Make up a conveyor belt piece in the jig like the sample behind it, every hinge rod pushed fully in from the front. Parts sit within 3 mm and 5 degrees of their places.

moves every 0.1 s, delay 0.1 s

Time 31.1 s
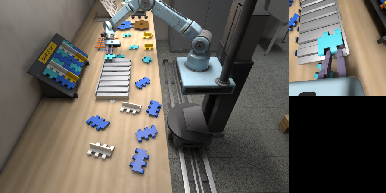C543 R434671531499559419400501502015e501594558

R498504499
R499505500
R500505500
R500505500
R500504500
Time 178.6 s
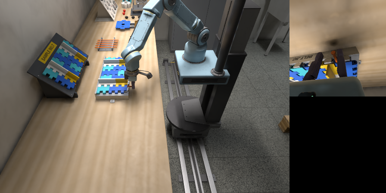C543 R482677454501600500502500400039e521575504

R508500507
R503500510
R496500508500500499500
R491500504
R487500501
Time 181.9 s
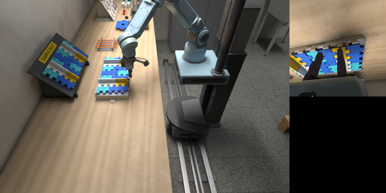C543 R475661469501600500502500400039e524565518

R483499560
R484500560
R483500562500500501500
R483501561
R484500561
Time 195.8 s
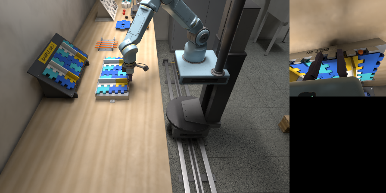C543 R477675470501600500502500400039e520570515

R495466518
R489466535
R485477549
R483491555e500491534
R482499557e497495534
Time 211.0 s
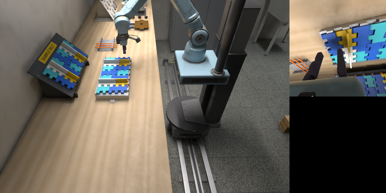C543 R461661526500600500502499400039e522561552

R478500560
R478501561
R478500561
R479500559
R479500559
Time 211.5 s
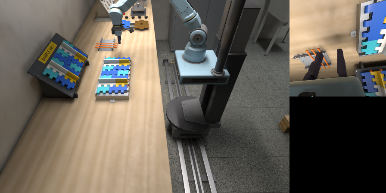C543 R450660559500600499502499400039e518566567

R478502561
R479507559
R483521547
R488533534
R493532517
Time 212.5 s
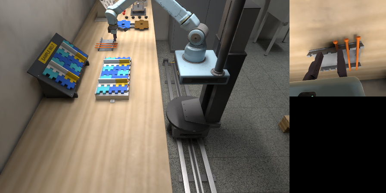C543 R438676591500600500502500400039e508582583

hold
R500504499500500500477
R499509499
R499515499
R499517499
R500514499
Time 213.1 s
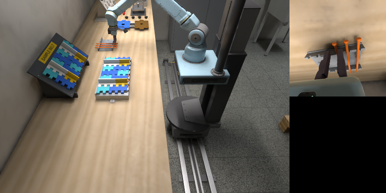C543 R438680591500600500502500400016e506585583

R500508500
hold
R500501500
hold
hold
R500500501500501500484
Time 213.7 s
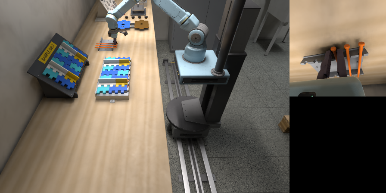C543 R438683590500600500502500400016e505586583

R500500502
R500500502500500500500
hold
hold
hold
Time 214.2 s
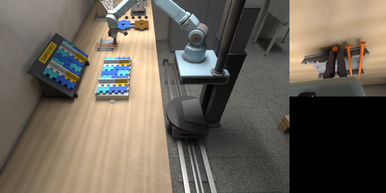C543 R438683591500600500502500400006e505586583

R500486500
R501470499
R506455493
R512451484
R523460469
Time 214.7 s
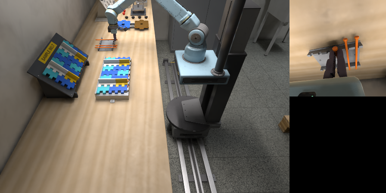C543 R439669589500600500501500400006e512576580

R532477457
R537492451
R538498450
R538501450
R537501450
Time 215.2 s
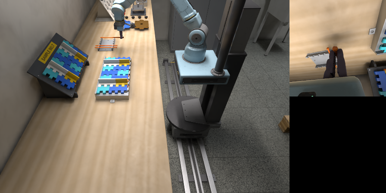C543 R458660565500600500501500400006e525560566

R538500449
R538500449e520485479
R538500450
R538500451
R539500449
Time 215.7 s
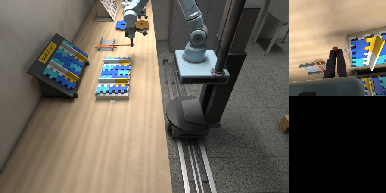C543 R478660538500600500501500400006e536552553

R538500449
R538500449
R538501449
R538501450
R537503451
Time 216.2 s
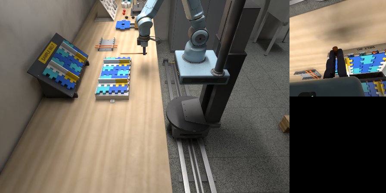C543 R499661510500600500501500400006e545548541

R533513457
R526524466
R514526480
R505522493
R501513500
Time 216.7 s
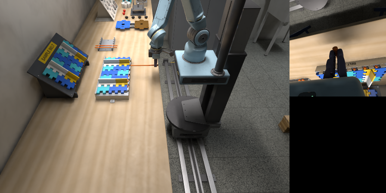C543 R513670493500600500502500400006e540552529

R500504500
hold
hold
hold
hold
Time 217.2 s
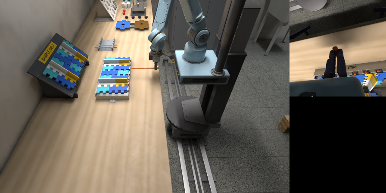C543 R513672493500600500502500400006e540552529

R499501500
R499503501500499500500
R499505501
R499505501
R499505500
R498505500
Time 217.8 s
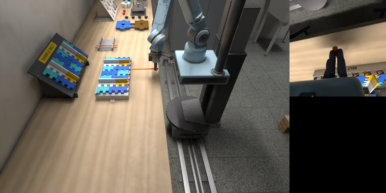C543 R512674493500600500502500400006e538553528

R498505500
R497505500
R497504500
R496503501
R495502501
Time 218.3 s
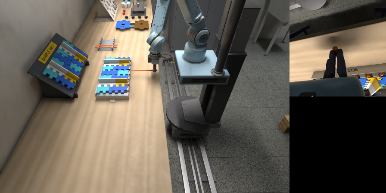C543 R511677493500600500502500400006e535555527

R495501500
R495501500
R495500500
R496500500
hold
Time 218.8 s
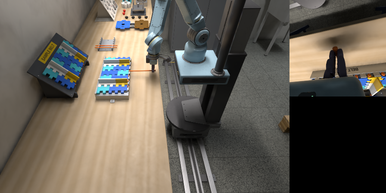C543 R508677493500600500502500400006e534556527

hold
R495500500
R489500500
R482500499
R477500499
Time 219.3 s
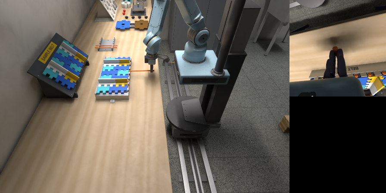C543 R505677493501600500502500400006e531557527

R472500499
R471500499
R472500499
R473500499e484510505
R473501499
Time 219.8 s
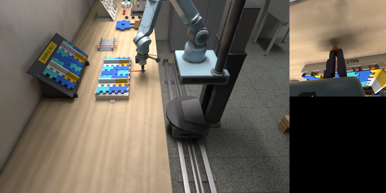C543 R490677493501600500502500400006e523562529

R473500499
R476500499
R480500499
R485501500
R491500500
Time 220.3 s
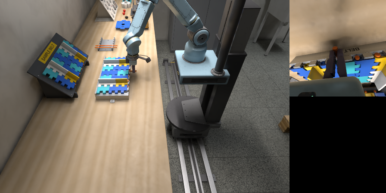C543 R477678492501600500502500400006e517566531

R496500500
hold
hold
R500500500500500500533
hold
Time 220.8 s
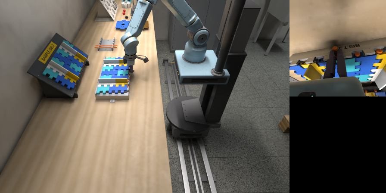C543 R476678492500600500502500400006e517567531

hold
hold
hold
hold
R501500499
R502499497
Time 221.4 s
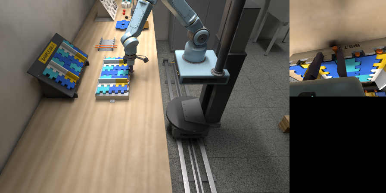C543 R476678492500600500502500400039e517567530

R504497495
R509498496
R514499498
R515500501
R513500503
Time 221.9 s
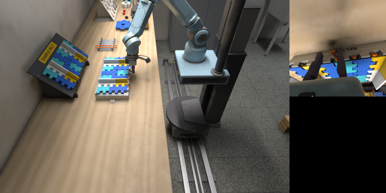C543 R480677490500600500502500400039e520565529

R508500507
R503500510
R497500509
R491500504
R487500501
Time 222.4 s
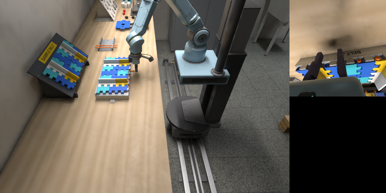C543 R482677494500600500502500400039e520564531

R485500500
R486500500
R488501500
R492500500
R495500500
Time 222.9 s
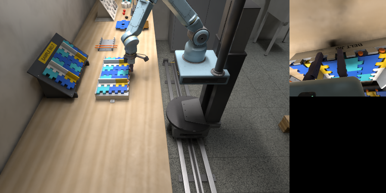C543 R475677494500600500502500400039e517566532

R497500500
R498500500
hold
hold
R504498500
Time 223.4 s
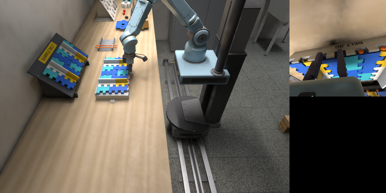C543 R474677494501600500502500400039e517567532

R509494500
R508484500
R502473504
R493466519
R486466534
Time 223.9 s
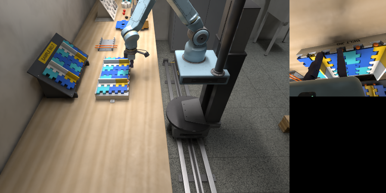C543 R476666498500600500502500400039e523560536

R480478547
R476491554
R475500557
R475501558e492506531
R476500557e492508531
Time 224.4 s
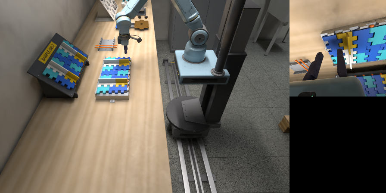C543 R463661526501600500502500400039e523560551

R475499557
R475500557
R475500557
R476501556
R476500558
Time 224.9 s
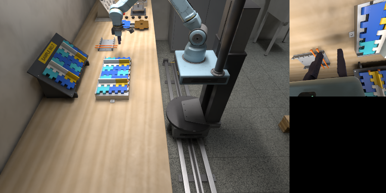C543 R450660557501600499502499400039e518566566

R476503557
R476508555
R481522543
R487533530
R493532514
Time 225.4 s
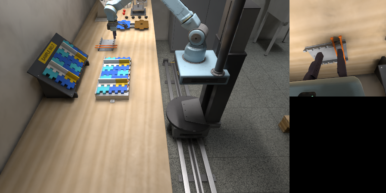C543 R439669582501600499502499400039e510578579

R498524504
R500512500
hold
hold
hold
hold
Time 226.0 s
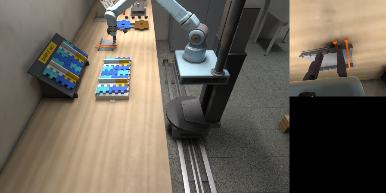C543 R438676583500600500502500400039e508581580

R500504499500500500477
R500509499
R499514499
R499516500e495509505
R499513500
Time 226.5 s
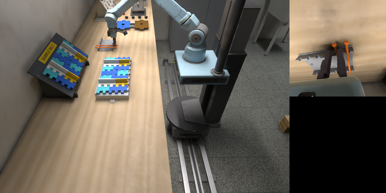C543 R438681583500600500503500400016e506584581

R500509500
hold
hold
hold
R500500501500501500484
R500500502
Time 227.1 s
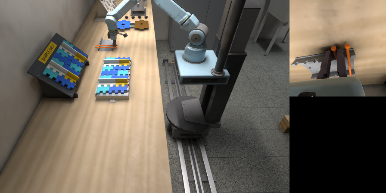C543 R438683583500600500502500400016e505585581

R500500502500500500500
hold
hold
R500486499
R501471498
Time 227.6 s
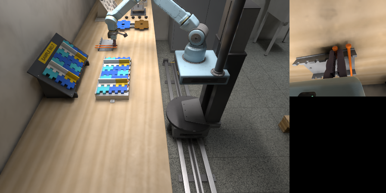C543 R438681584501600500502500400006e506584581

R506456494
R513451487
R526461474
R536478462
R540492457
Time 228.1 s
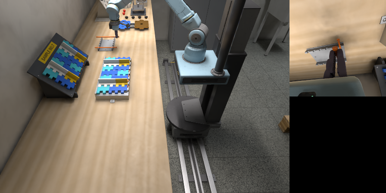C543 R448661573500600500502500400006e519568573

R542498455
R543500454
R543500455
R542501456
R543501455
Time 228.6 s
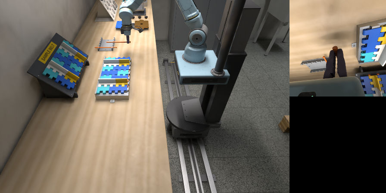C543 R472660548500600500502500400006e532555561

R543500454e522486481
R542500454
R542500455
R542500455
R543501455
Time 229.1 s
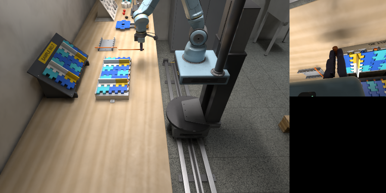C543 R495660523500600500502500400006e544548549

R541504456
R536514461
R528524470
R516526483
R506522493
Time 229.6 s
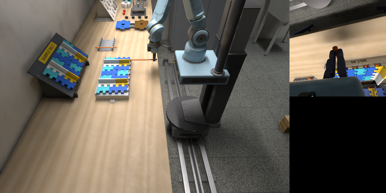C543 R512669506500600500502500400006e543549538

R500512499
hold
hold
hold
R500500500
hold
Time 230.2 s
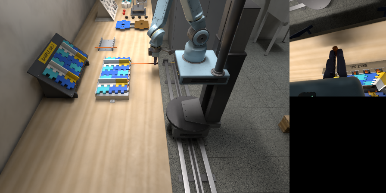C543 R512672505500600500502500400006e541551537

hold
R500501500
R500503500
R499505501
R499505501
R499505500
R499505500
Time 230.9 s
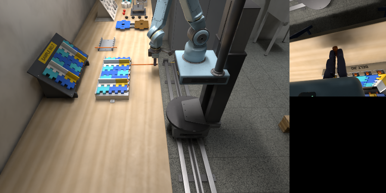C543 R512674505501600500502500400006e539552536

R498505501
R497505501
R496504500
R496503500
R496502500
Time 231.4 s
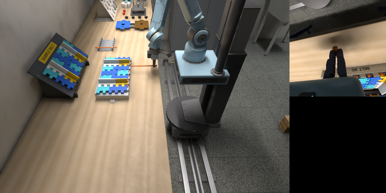C543 R510677506500600500502500400006e536553535

R495502500
R495501500
R495500500
R496500500
hold
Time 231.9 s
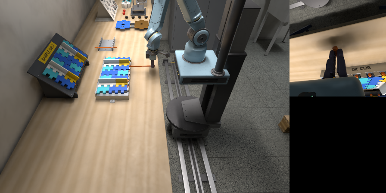C543 R508677506501600500502500400006e534554535

hold
hold
R495500500
R489500499
R482500499
R477500499
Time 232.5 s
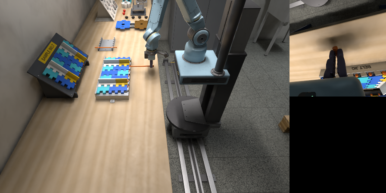C543 R505677505501600500502500400006e532555535

R474500500
R472500500
R472500500
R472500499
R473500499
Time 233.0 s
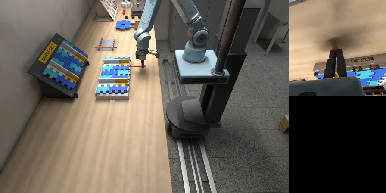C543 R490677505501600500502500400006e524560537

R473500499e485510505
R476500499
R480500500
R486500499
R491500500
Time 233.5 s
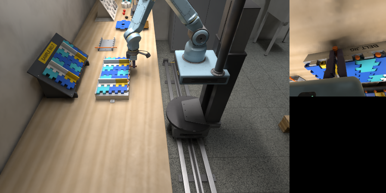C543 R477677505501600500502500400006e518564539

R496500500
hold
hold
R500500500500500500533
hold
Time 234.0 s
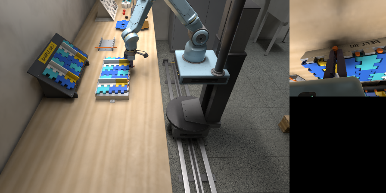C543 R475677505500600500502500400006e518565539

hold
hold
hold
hold
R501499498
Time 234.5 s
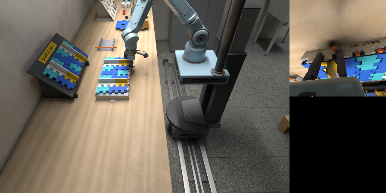C543 R475677505500600500502500400039e518565539

R503498495
R507498495
R512499497
R515500500
R515500501
